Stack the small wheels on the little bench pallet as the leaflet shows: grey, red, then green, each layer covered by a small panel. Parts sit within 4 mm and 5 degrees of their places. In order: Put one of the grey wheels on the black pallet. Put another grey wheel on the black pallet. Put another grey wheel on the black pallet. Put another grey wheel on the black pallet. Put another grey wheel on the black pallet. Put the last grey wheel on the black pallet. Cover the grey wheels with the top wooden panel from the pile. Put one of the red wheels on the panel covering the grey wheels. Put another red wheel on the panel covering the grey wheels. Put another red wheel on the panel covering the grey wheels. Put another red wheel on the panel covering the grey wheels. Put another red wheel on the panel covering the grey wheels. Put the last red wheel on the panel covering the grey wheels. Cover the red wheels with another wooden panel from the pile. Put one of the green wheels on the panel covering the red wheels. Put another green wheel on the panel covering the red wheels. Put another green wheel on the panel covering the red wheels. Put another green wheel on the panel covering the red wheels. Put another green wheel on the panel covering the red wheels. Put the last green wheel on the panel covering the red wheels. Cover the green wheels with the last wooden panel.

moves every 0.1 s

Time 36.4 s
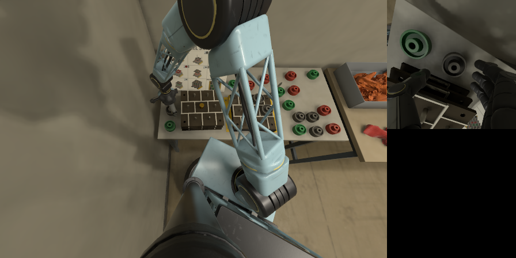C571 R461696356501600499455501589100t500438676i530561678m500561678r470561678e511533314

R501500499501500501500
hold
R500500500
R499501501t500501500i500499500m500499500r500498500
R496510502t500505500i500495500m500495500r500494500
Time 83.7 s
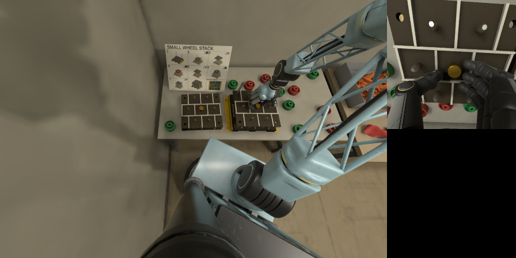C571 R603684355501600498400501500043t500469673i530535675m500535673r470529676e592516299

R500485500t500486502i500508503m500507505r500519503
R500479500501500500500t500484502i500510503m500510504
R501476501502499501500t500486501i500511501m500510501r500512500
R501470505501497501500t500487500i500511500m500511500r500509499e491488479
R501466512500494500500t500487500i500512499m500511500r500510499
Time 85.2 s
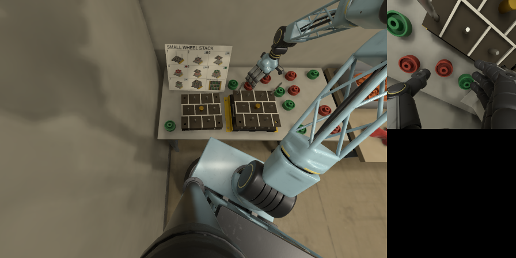C571 R606679400500600498415499448099t500438676i530560678m500560678r470560678e602533316

R502535529502486500500
R501536520501487500500
R501530511501490499500
R500521504501494499500
R500510501502497500500
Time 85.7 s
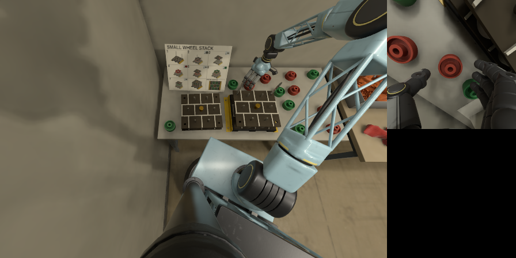C571 R607695410500600499427499431099t500438676i530560678m500560678r470560678e607547327

R500504500501499500500
hold
R500500499
hold
hold
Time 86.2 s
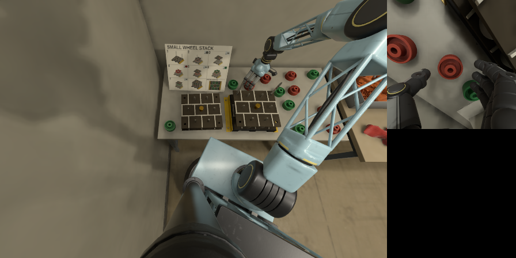C571 R607696410500600500428500431099t500438676i530560678m500560678r470560678e607547327

hold
R500499500
hold
hold
hold
R502514501t500506500i500497500m500496500r500497500
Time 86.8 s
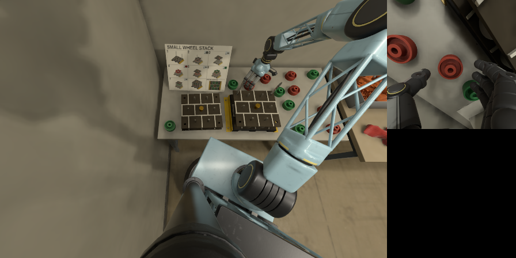C571 R607697410500600500428500431099t500438676i530560678m500560678r470560678e607547327

R502527502t500509500i500494500m500493500r500494500e500516513
R502528502t500512500i500491500m500490500r500490500
R500517501t500509500i500489500m500489500r500489500
R500509499i500488500m500488500r500488500
R500505499t500506500i500488500m500488500r500489500
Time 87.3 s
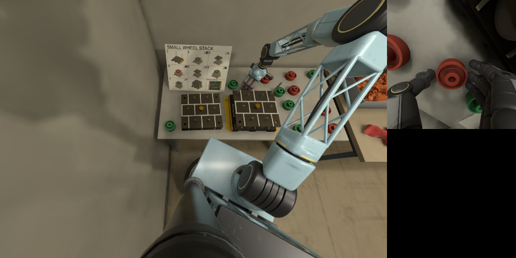C571 R608707410500600500428500431074t500450676i530546678m500547678r470546678e607554332

Rt500508500i500488500m500501500r500488500
Rt500510500i500489500m500502500r500488500
Rt500501500i500499500m500499500r500499500
Rt500507499i500499499m500491499r500499499
Rt500515497i500496498m500486499r500494498
Rt500523495i500491498m500485498r500490498
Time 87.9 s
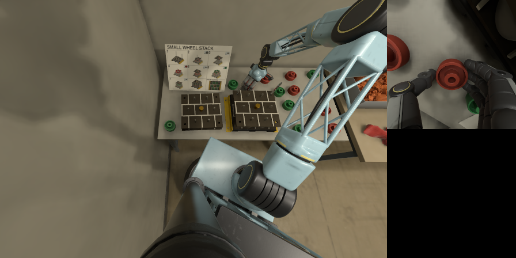C571 R608708410500600500428500431070t500453676i530536678m500546678r470538678e607554332

hold
R500498500t500524495i500492499m500482498r500488498
R500489500i500493499
R500477500
R500462498
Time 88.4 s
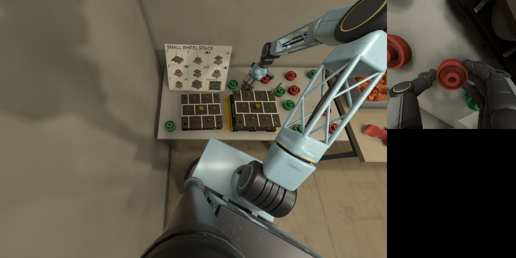C571 R608704410500600499428500431068t500455676i530533677m500546678r470538678e607552330

R501451495
R501448488
R501450480
R502456469500499500500
R502462461
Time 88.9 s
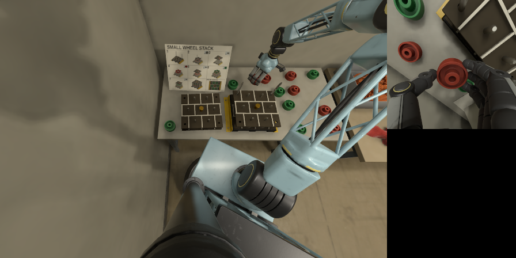C571 R608679401501600500428501430068t500455676i530533677m500546678r470537678e605534315

R503470455
R503477451
R503482449e492472463
R503484447e490474463
R503485448e490476462
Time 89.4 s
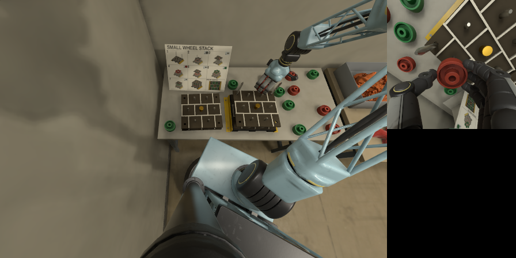C571 R610668375501600501429501430068t500455676i530533677m500546678r470537678e601517294

R504485448e489478461
R504485448e487479461
R503486447e484480462
R503490447500499501500e483483464
R503496448
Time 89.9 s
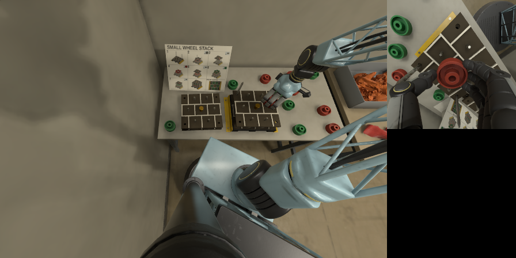C571 R612662346500600501429501429068t500455676i530533677m500546678r470537678e593505273

R503508453499500500500
R502519462
R501522478
R501519490
R500510497
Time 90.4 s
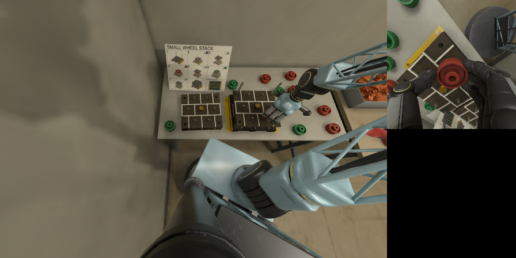C571 R613671329500600500429500429068t500455676i530533677m500546679r470537678e594505270

hold
hold
hold
hold
hold
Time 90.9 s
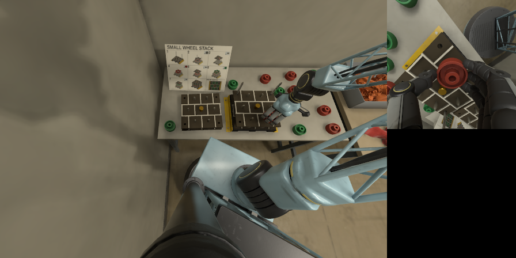C571 R613672329500600500429500429068t500455676i530533677m500546679r470537678e595505270

R499498500
hold
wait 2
R500503501499500501500
R501507501498500501500
R501512501
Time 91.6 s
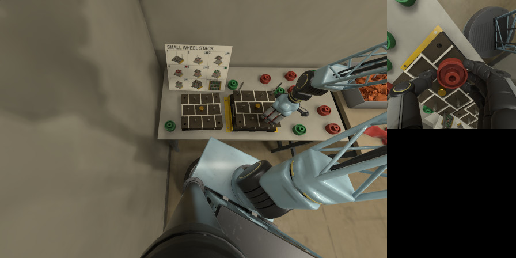C571 R613674330499600499429498429068t500455676i530533677m500546679r470537678e597507273

R500514500
R500515499
R500513500
R500509499
R500504499
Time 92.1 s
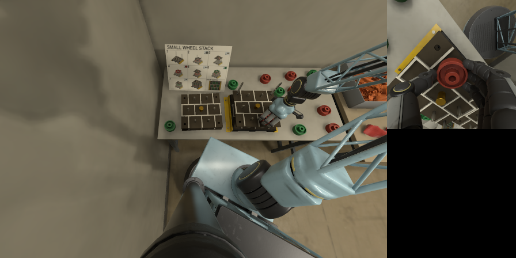C571 R613682330499600498429498429068t500455676i530533677m500546679r470537678e601510279

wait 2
R499501500t500517497i500494499m500486498r500492499
Rt500506499i500498499m500495499r500497499
Rt500499500i500501500m500501500r500501500
hold
Ri500501500m500501500r500501500
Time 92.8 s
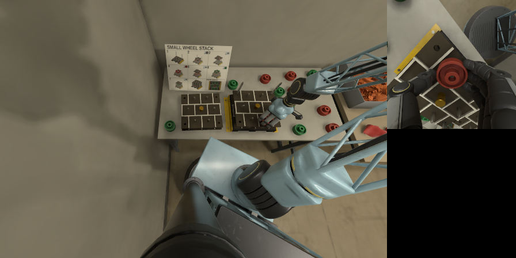C571 R613682330499600498429498429072t500453676i530535677m500548678r470538678e602511280

Rt500499500i500501500m500501500r500501500
Rt500498500i500503500m500503500r500503500
R500499500t500493500i500510500m500506500r500510500
R500489501501500500500t500489500i500519500m500509500r500515500
R499478504502500499500t500488500i500519500m500511500r500515500
R494474517t500489500i500516500m500511500r500513500
R490477533t500492500i500510500m500508499r500509500
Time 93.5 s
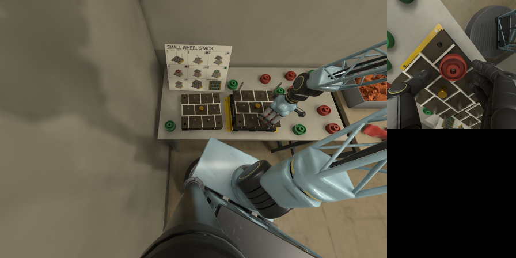C571 R612675333501600500429501429096t500441676i530555678m500560679r470555678e597507275

R487486545t500496500
R486494551500501501500t500499500m500501500
R488500554m500499500
R494502555500501500500m500497500
R503503554m500497500
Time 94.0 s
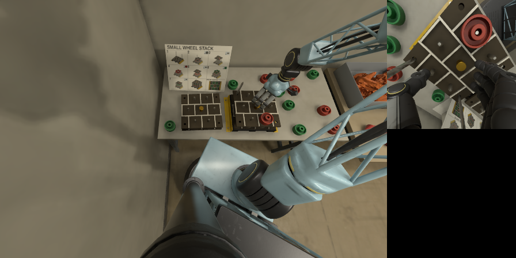C571 R606671360500600499428500430102t500438676i530561678m500563678r470560678e598513288

R510503554501501500500m500497500
R518503552
R523502550501501500500e513523528
R528502548
R530503547
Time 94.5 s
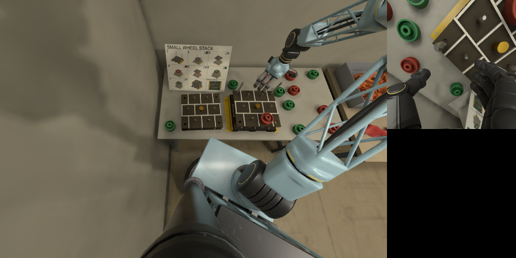C571 R616672388500600499427499431100t500438676i530561678m500561678r470560678e606526304

R531503546501501499500
R531503545
R530505545501501500500
R531510545
R529519542501501499500
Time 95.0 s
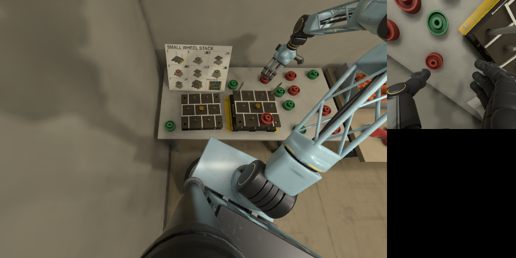C571 R632675413499600499426498433100t500438676i530561678m500561678r470560678e616544319

R525528537
R518537528501501499500
R513542518
R506537509
R502526503
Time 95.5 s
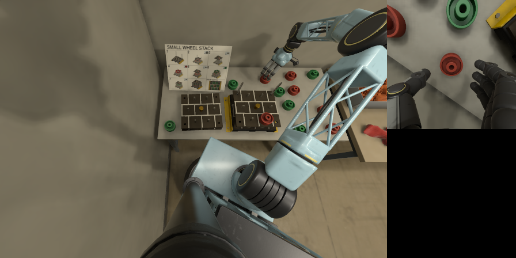C571 R641693426499600499425499434100t500438676i530561678m500561678r470560678e621565331

R500512500
R500503499
hold
hold
R500514499501501500500t500501500i500498500m500498500r500498500
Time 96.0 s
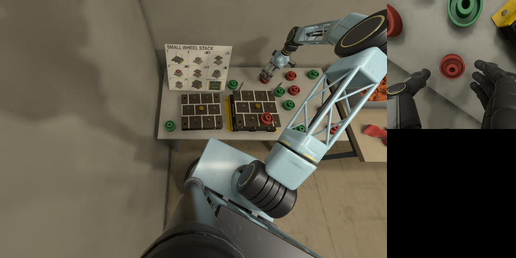C571 R641696427500600500425500434100t500438676i530561678m500561678r470560678e621566332

R500526497t500504500i500494500m500494500r500495500
R500527498t500508500i500491500m500491500r500492500
R499517499t500511500i500489500m500489500r500490500
R499509500t500509500i500488500m500489500r500489500
R500505500t500507500i500488500m500489500r500488500
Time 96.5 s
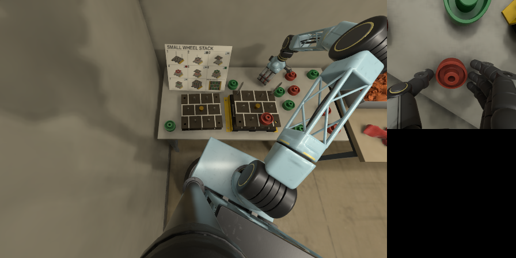C571 R641707426500600500425500434079t500447676i530549678m500549678r470550678e622571334

Rt500506500i500488500m500488500r500488500
Rt500508500i500488500m500501500r500488500
Rt500510500i500489500m500501500r500488500
Rt500504500i500501500m500497500r500500499
Rt500511498i500499499m500489499r500498499
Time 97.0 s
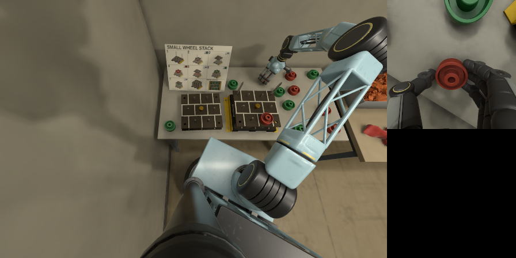C571 R641707426500600501425500434071t500452676i530536678m500546678r470537678e622572334

Rt500520496i500495498m500485498r500493498
Rt500522495i500493498m500485498r500491498
R499498499t500524495i500491499m500481498r500488498
R499489500m500481497
R500477500
R499462498e492475491
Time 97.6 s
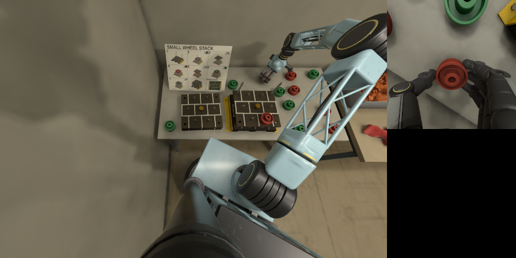C571 R641702426500600500425500434068t500454676i530533678m500546678r470536678e622569333

R497451495
R492447489500499500500
R488450482
R482458472
R476466465499499500500
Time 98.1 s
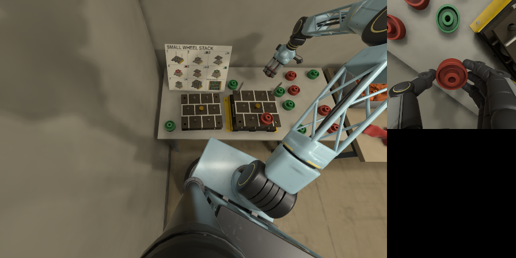C571 R634678416500600501425501434068t500454676i530533678m500546678r470536678e616548322

R473476459
R471484457
R470489456499499501500
R470491455
R470491454499499500500
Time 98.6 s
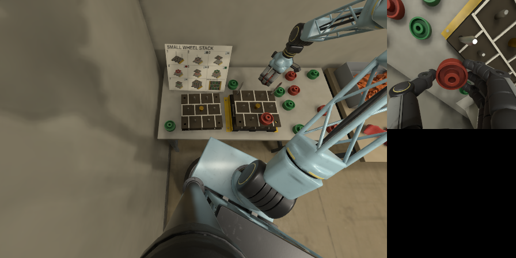C571 R619671392501600501426501432068t500454676i530533678m500546678r470536678e608529307

R470491455
R470491455499499501500
R472491454499499501500
R474491452499499501500
R475491452e479477471
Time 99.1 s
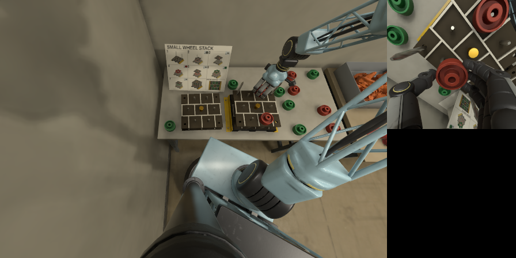C571 R603668367500600501428501431068t500454676i530533678m500546678r470536678e598514291

R478491451499499500500e478478470
R480491450e478480468
R483492449499499501500e479482466
R485494449500499501500
R486501452
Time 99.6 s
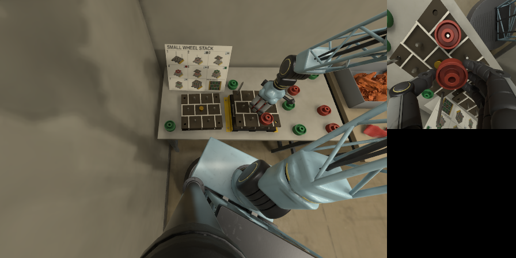C571 R593665340501600501429502430068t500454676i530533678m500546678r470536678e586504273

R488507457499499500500
R492513472
R496515487
R499510496499500501500
hold
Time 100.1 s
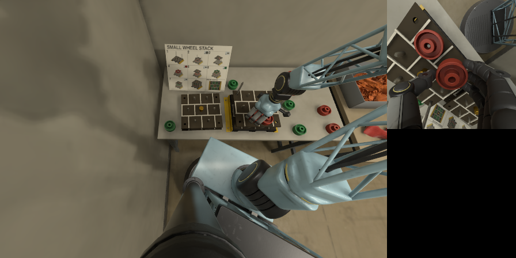C571 R591672329500600500429500429068t500454676i530533678m500546678r470536678e584503271

hold
hold
R500505501499500500500
R500511501498500501500
R500515501
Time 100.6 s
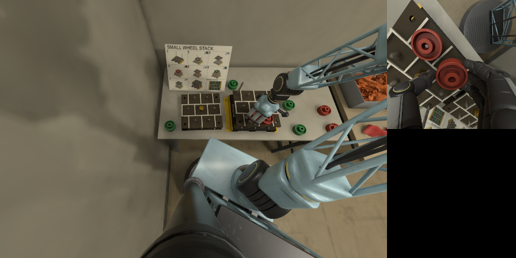C571 R591675329499600499429498429068t500454676i530533678m500546678r470536678e587504275

R501515500
R500514499
R499513500
R500509500
R500504500
